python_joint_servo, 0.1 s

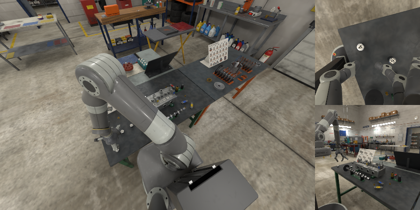R joints -33 40 14 124 -33 23 73, 360 300 122, 0 -1 -100, 99 -17 0, 42, tips 0 -34 175, 30 122 159, 0 32 178, -30 124 157. Torso joints 900. Base. Head -26 55. Camera 5 125 959, 52 -26 -82, -44 -90 0
arm.servo_j([-0.573, 0.692, 0.237, 2.166, -0.574, 0.396, 1.282])
arm.gripper.move(0.042)
arm.move_thumb(0.000, -0.034, 0.175)
arm.move_index(0.030, 0.122, 0.159)
arm.move_middle(0.000, 0.032, 0.178)
arm.move_ring(-0.030, 0.124, 0.157)
torso.move(0.900)
base.move(0.000, 0.000, 0.000)
head.move(-0.459, 0.957)

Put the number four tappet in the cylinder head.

arm.servo_j([-0.686, 0.766, 0.194, 2.126, -0.570, 0.339, 1.369])
arm.move_index(0.030, 0.126, 0.156)
arm.move_middle(0.000, 0.031, 0.178)
head.move(-0.457, 0.958)
